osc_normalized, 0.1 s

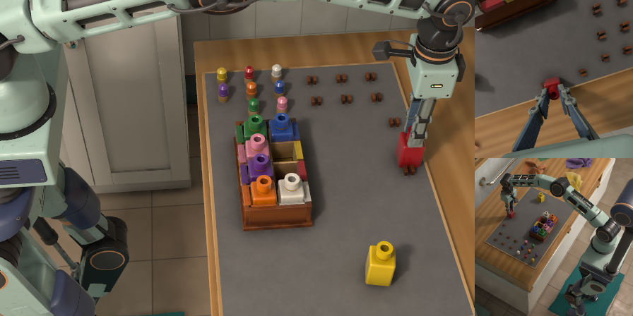R 707 2 90, 1 0 -100, 7 100 0, 23. Base. Camera 333 -857 1037, 5 65 -76, 100 -8 0

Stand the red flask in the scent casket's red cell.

[-0.006, 0.000, 0.074, 0.000, 0.000, 0.000, 0.81, 0.000, 0.000, 0.000]
